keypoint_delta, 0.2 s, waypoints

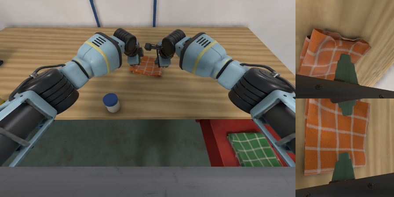R 50 434 547, -24 84 49, -11 -53 84, 0. L -48 436 565, 20 84 51, -3 -51 86, 0. Base. Head 0 55. Camera 1276, 0 82 57, 100 0 0

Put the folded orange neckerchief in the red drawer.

R504521505495498501494497500 L506520505500494508502500501 B500500500
